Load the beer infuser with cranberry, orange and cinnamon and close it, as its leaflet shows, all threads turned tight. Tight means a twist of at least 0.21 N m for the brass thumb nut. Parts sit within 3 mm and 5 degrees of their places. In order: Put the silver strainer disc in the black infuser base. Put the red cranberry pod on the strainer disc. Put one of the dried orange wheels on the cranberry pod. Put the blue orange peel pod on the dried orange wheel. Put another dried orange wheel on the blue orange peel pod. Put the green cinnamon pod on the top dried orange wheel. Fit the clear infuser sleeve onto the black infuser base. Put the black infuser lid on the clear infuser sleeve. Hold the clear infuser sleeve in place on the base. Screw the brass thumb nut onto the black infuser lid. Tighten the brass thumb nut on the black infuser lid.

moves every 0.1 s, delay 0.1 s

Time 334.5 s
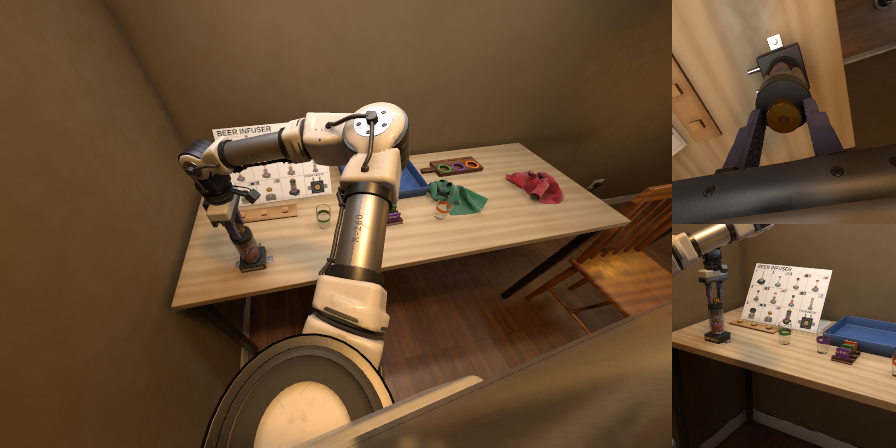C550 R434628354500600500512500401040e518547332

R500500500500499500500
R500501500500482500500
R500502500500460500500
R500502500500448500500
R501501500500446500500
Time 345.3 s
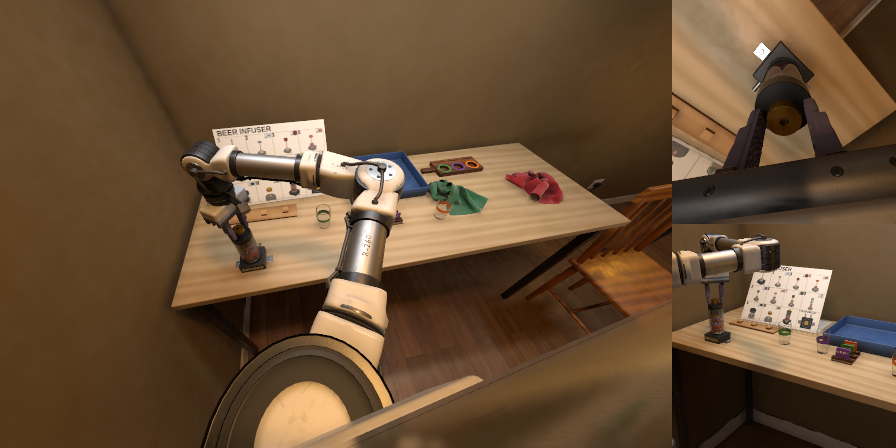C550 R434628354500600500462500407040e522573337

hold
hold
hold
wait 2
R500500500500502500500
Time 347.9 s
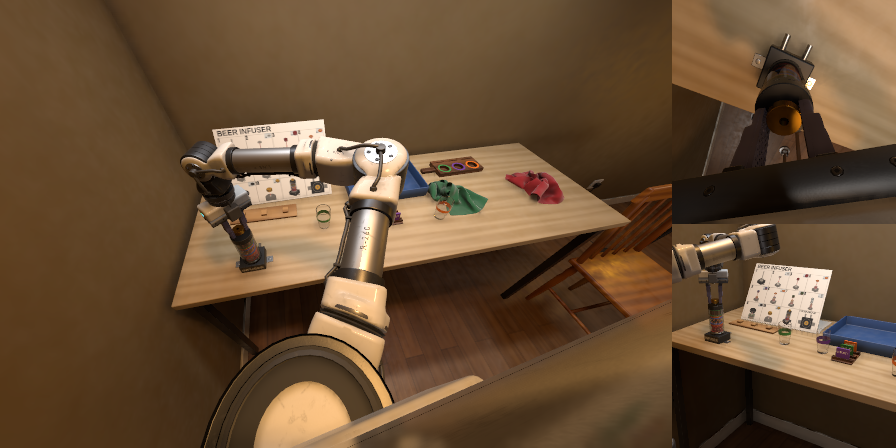C550 R434629354500600500573500568031e522562335

R500500499499555500500
R500500499499554500500
R500500499499554500500
R500500499499554500500
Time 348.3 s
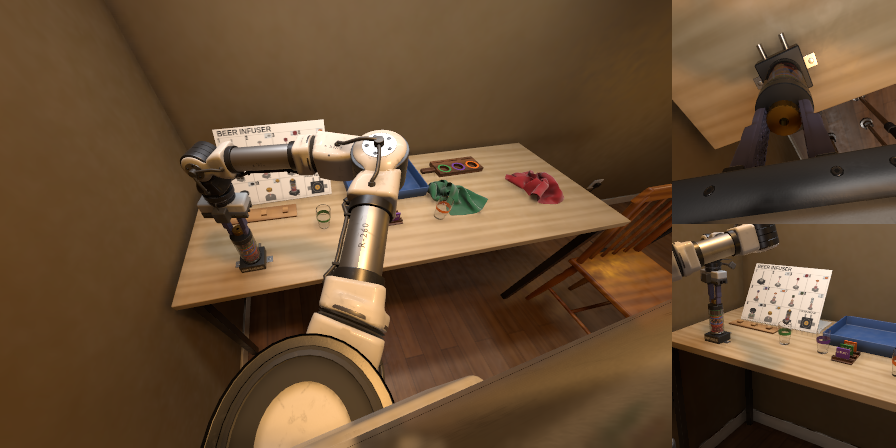C550 R434629354500600500598500482031e521557334

R500500499500554500500e498491498
R500500499500555500500
R500500499499555500500
R500500499499553500500
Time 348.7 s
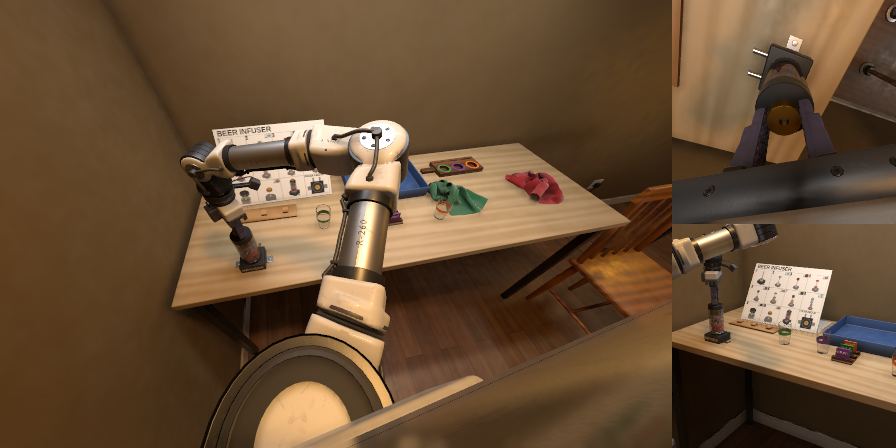C550 R434629354500600500562500422031e520553334

R500500499500536500500
R500500499500514500500
hold
hold
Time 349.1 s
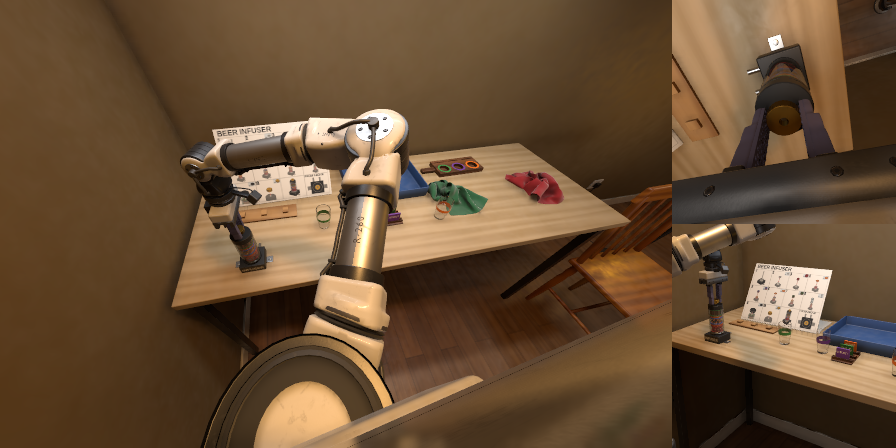C550 R434629354500600500514500401031e519550333

R499500500500499500510
R499500500500500500509
hold
hold
R500500500500499500500
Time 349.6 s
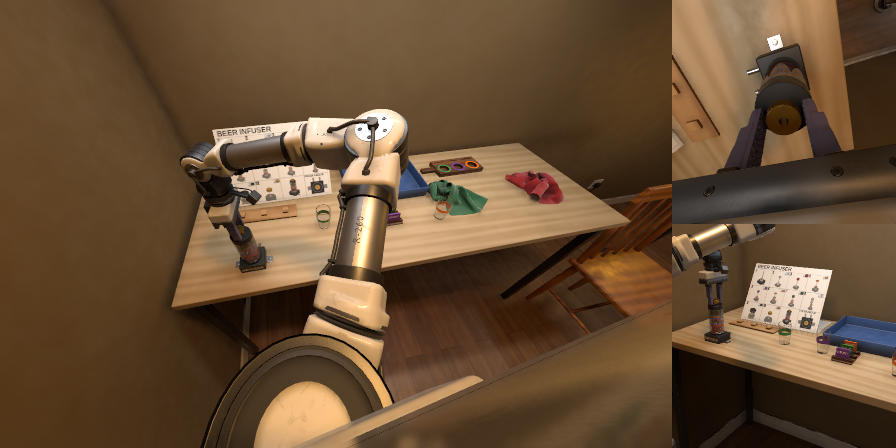C550 R434629354500600500514500401041e519550333

hold
R501500500500491500500
R500500500500471500500
R500500500500453500500
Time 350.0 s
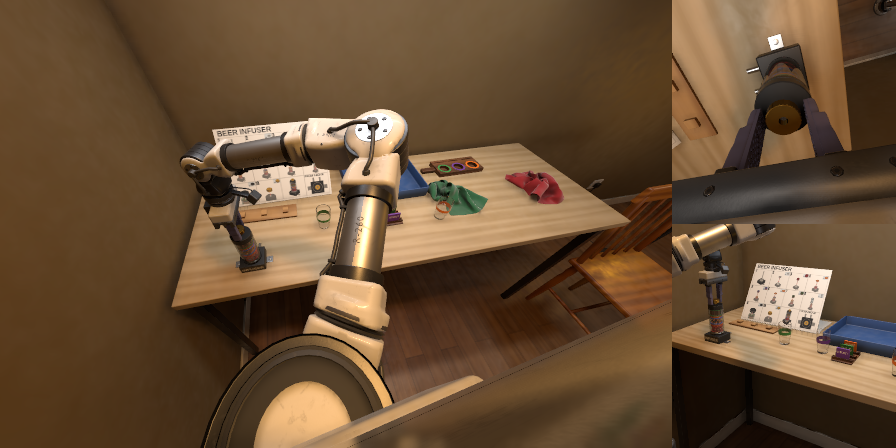C550 R434629354500600500525500403040e519551333

R500500500500447500500
R500500500500446500500
R500501500501445500500
R500501500501445500500
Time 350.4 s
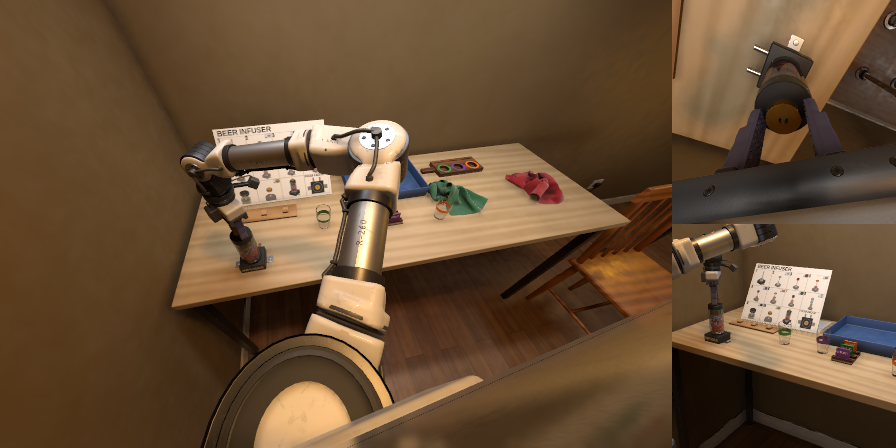C550 R434629354500600500587500451040e520556334

R501500500500446500500e502515503
R501500501500446500500
R500500500500446500500
R500500500501446500500
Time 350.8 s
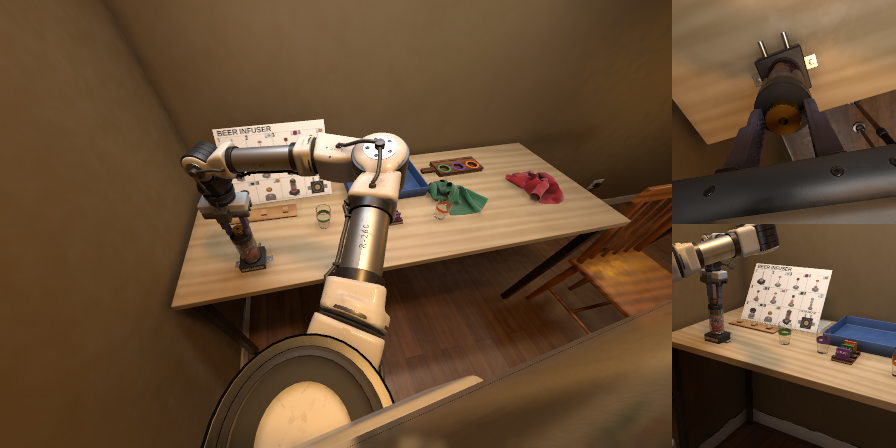C550 R434629354500600500595500530040e521561335

R500500500501445500500
R500500500500445500500
R500500500500446500500
R500500500501446500500
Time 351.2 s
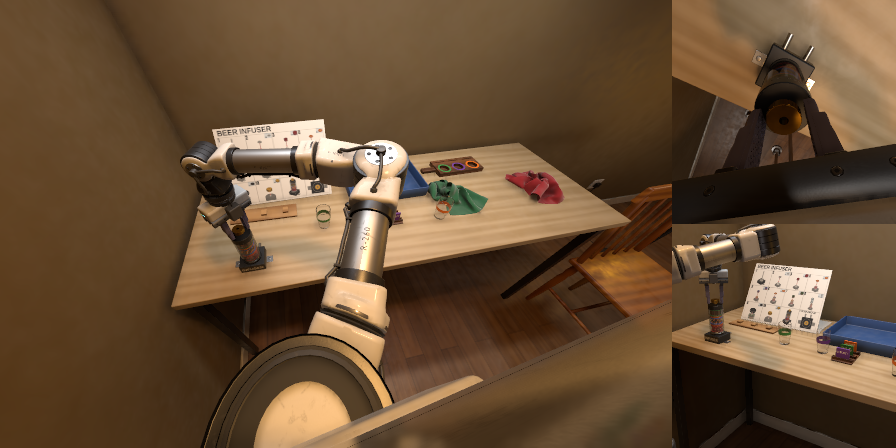C550 R434629354500600500543500590040e522565336

R500500500501446500500
R500500500500445500500
R500500500500445500500
R500500500500446500500
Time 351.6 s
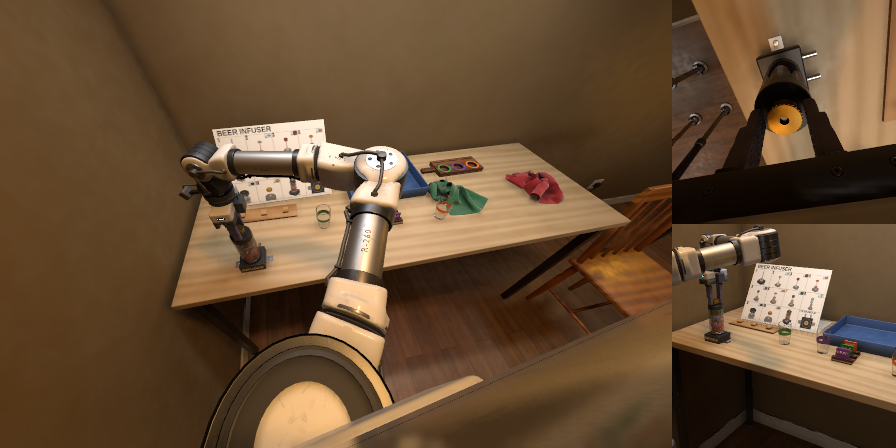C550 R434629354500600500462500593040e522567336

R500500500500446500500
R500500500501446500500
R500500500501445500500
R500500500500445499500
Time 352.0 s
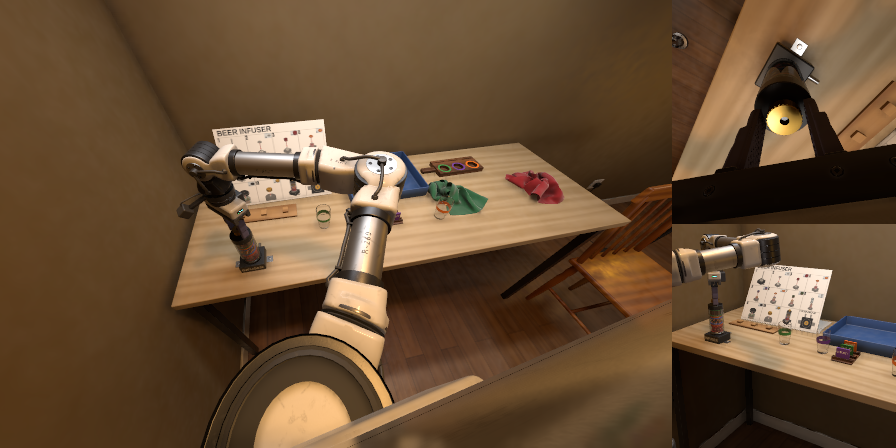C550 R434629354500600500407500536040e522570337

R500501500500446499500
R500501500500446500500
R500500500500446500500
R500500500500446500500
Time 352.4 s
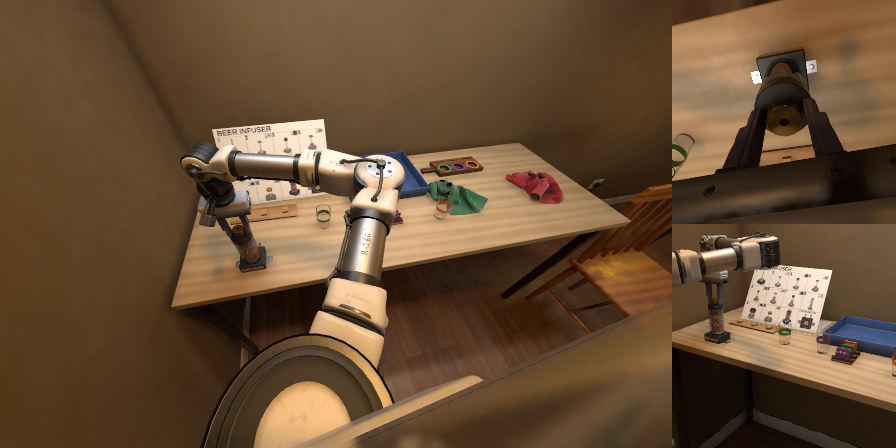C550 R434629354500600500406500465040e522571337

R500500500500445500500
R500500500501454500500
R500500500501475500500
hold
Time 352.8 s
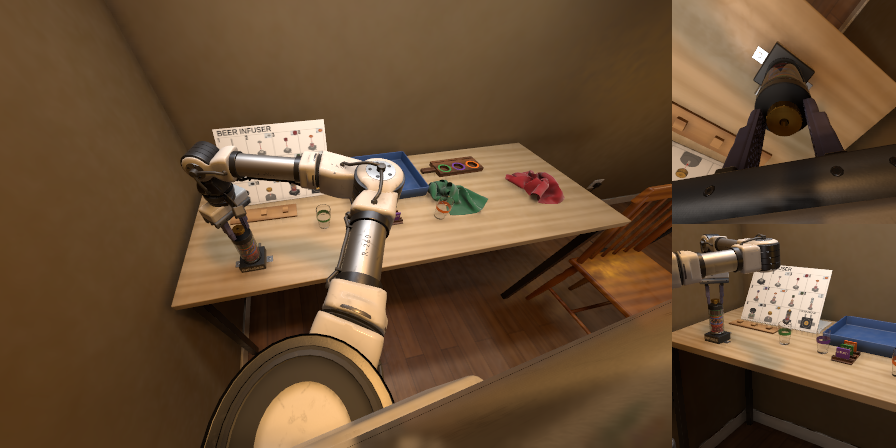C550 R434629354500600500457500410040e522573337

hold
R500500500500500500488
hold
hold
hold
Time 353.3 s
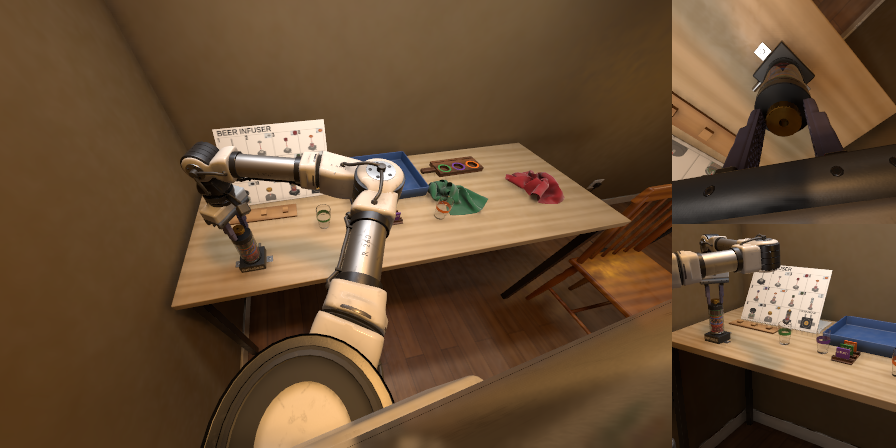C550 R434629354500600500463500407040e522573337

hold
hold
R500500500499509500500e501503500
R500500500499530500496
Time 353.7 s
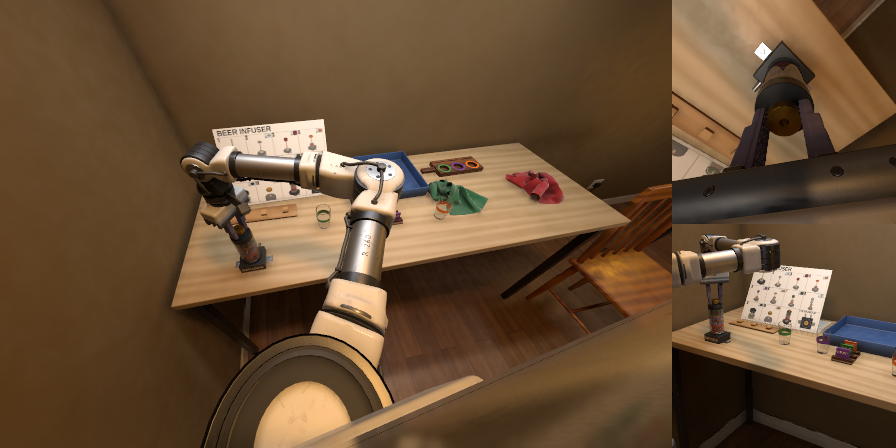C550 R434629354500600500462500408031e522573337

R500500500500547500500
R500500500500553500500
R500500500500554500500
R500500500500555500500
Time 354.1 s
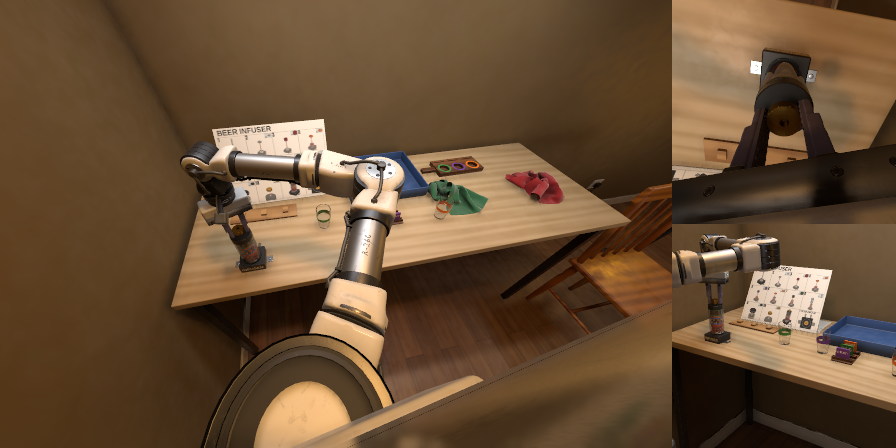C550 R434629354500600500412500453031e522572337

R500500500500555500500e500499500
R500500500500554500500
R500500500500554501500
R500500500500555501500
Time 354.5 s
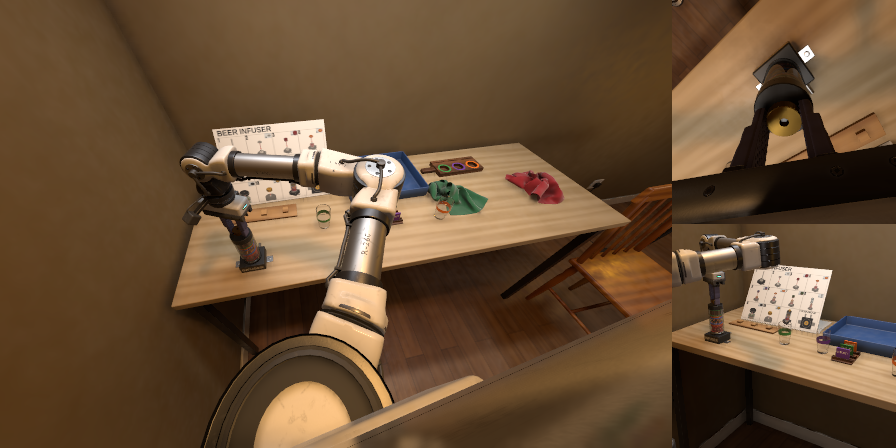C550 R434629354500600500409500542031e522570337

R501500500500555500500
R501500500499554500500
R501500500499554500500
R501500500500555500500
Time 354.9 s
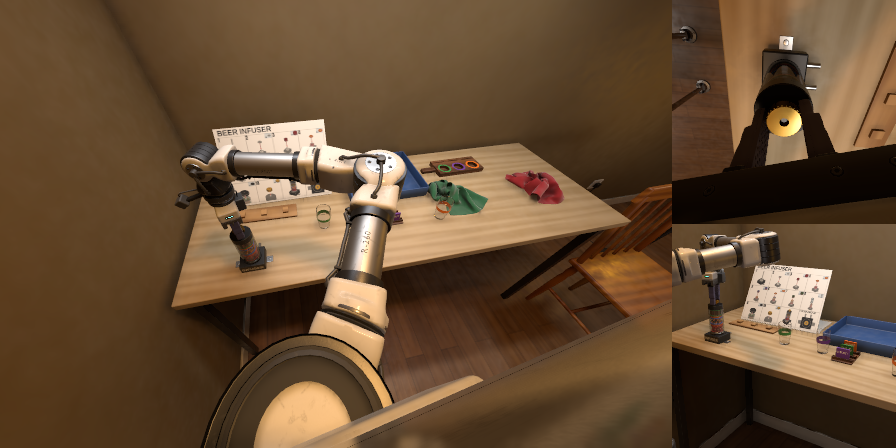C550 R434629354500600500469500595031e522568336

R501500500500555500500
R501500500500554500500
R501500499499554500500
R501500499499554500500
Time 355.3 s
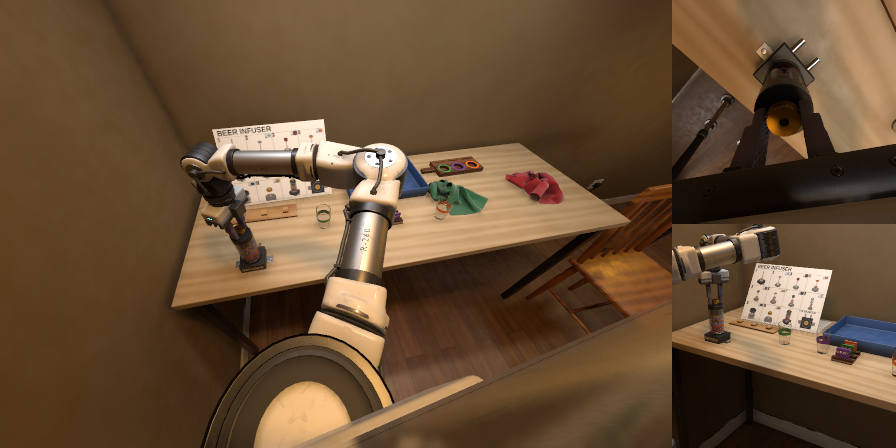C550 R434629354500600500549500587031e522564336

R501500499499555500500
R501500499500555500500
R501500499499554500500
R500500499499554500500e499494499
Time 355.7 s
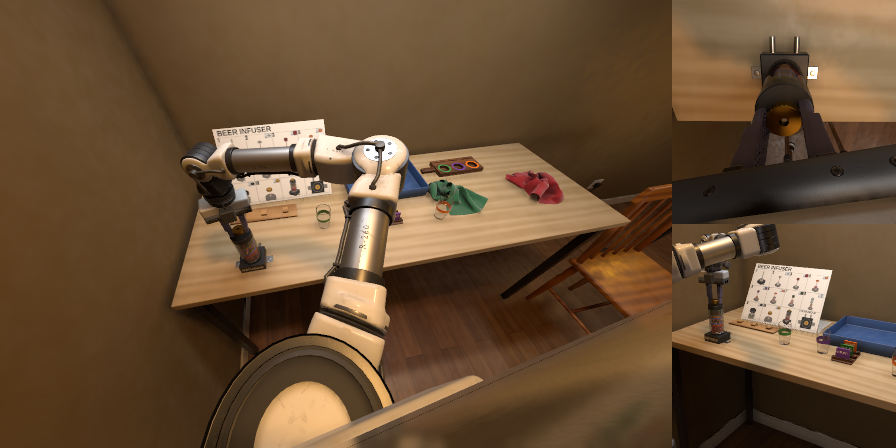C550 R434629354500600500597500524031e521560335

R500500499499554500500
R500500499500554500500
R500500499500555500500
R500500499499555500500
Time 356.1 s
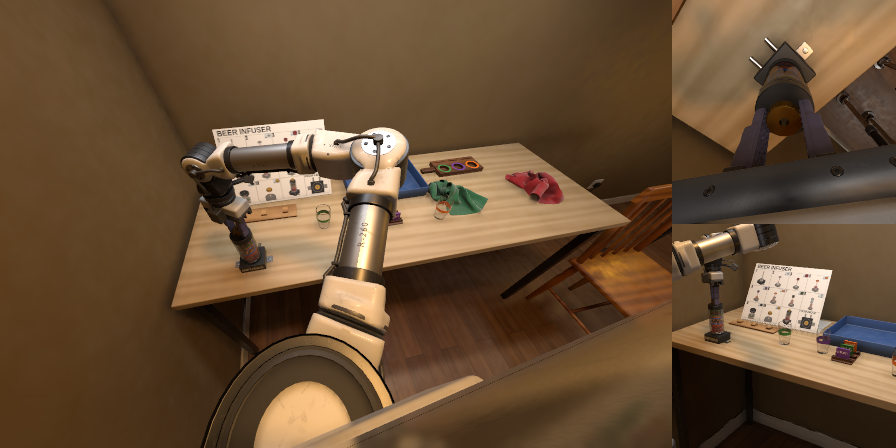C550 R434629354500600500589500454031e521557335

R500500499499554500500
R500500499499554500500
R500500499500546500500
R500500499500525500500
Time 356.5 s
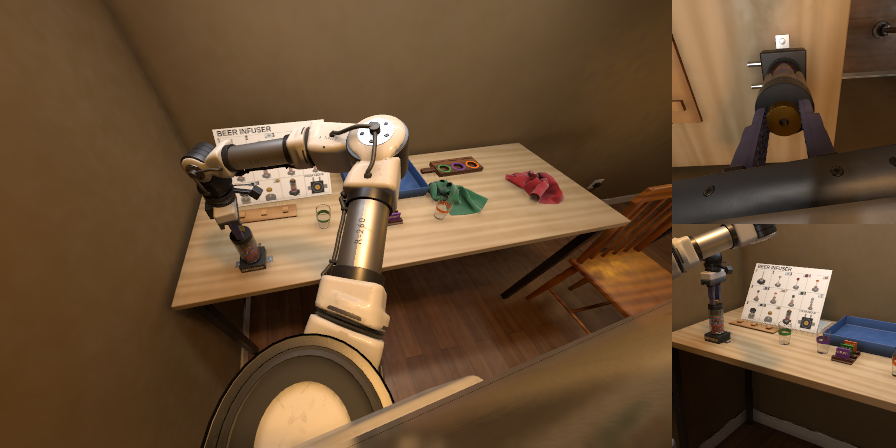C550 R434629354500600500521500402031e519551333

hold
hold
R499500499500500500510
hold
hold
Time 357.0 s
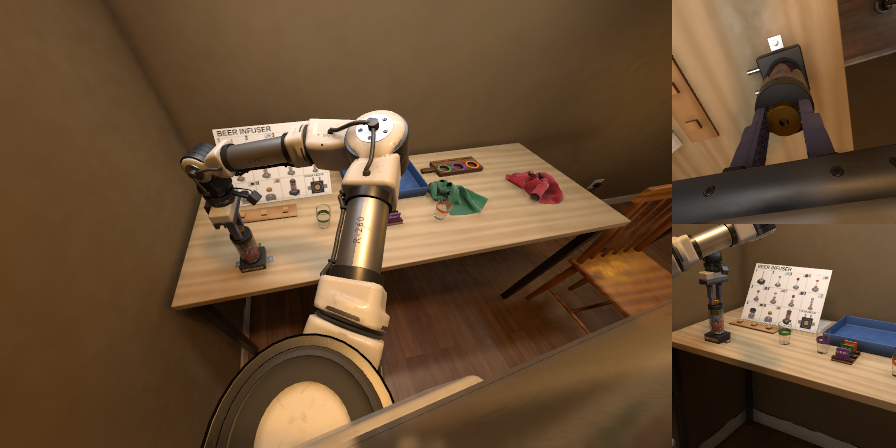C550 R434629354500600500514500401031e519550333

hold
hold
hold
R500499501500498500500
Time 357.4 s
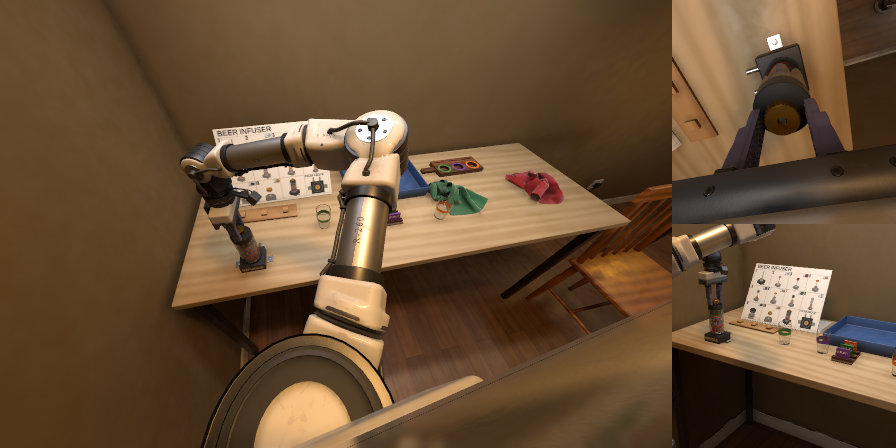C550 R434629354500600500515500401041e519550333

R500500501500482500500
R500500500500462500500e504513503
R501500500500451500500
R501500500500448500500
